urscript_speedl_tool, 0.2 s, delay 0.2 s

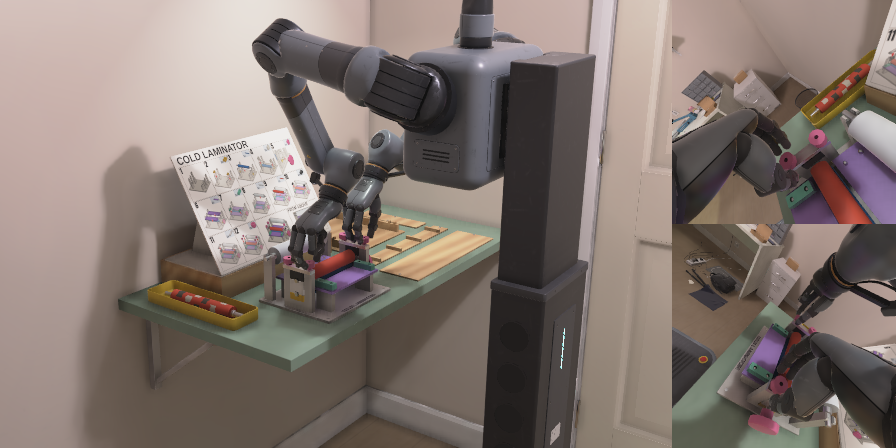R 66 672 1989, -1 100 1, -65 0 -76, 32, tips 17 22 123, 26 70 124, 6 71 125, -13 41 63. L -60 671 1823, 0 100 0, 65 0 76, 32, tips 16 -22 123, 26 -71 125, 6 -72 125, -13 -41 63. Base. Camera 799, 0 31 95, 100 0 0

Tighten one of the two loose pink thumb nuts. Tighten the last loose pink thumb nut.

speedl(in_tool([0.002, -0.002, 0.000, 0.01, 0.01, -2.07]), a=5) # right
rq_move(169) # right
set_thumb([0.000, 0.000, 0.000]) # right
set_index([0.000, 0.000, 0.000]) # right
set_middle([0.000, 0.000, 0.000]) # right
set_ring([0.001, -0.005, 0.007]) # right
speedl(in_tool([0.001, -0.003, 0.004, 0.01, 0.00, -2.06]), a=5) # left
rq_move(169) # left
set_thumb([0.005, -0.004, 0.000]) # left
set_index([0.000, 0.000, 0.000]) # left
set_middle([0.000, 0.000, 0.000]) # left
set_ring([0.000, 0.000, 0.000]) # left
set_base([0.000, 0.000, 0.00])
